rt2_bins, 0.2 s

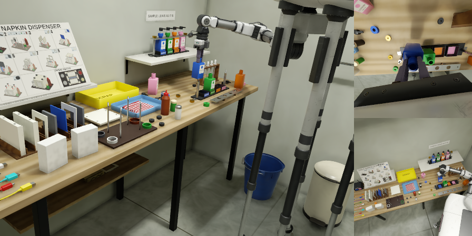R 618 317 212, 1 1 -100, 69 -73 0, 23. Base. Camera -1062 1085 581, 86 -34 -38, -33 -94 8

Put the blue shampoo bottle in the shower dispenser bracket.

0 105 114 116 127 128 143 211 128 128 128
